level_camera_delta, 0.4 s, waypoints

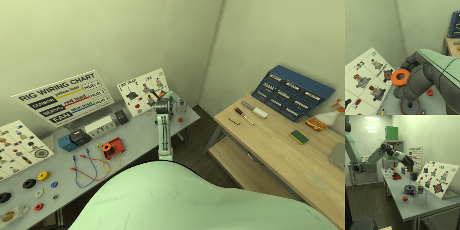R -69 600 606, -46 70 55, 76 0 65, 48, tips 19 19 149, 31 85 150, 9 88 150, -13 51 67. Camera 867, 0 80 60, 100 0 0

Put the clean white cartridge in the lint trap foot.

R500609501500500500485t501512498i500496499m500493498r500500500
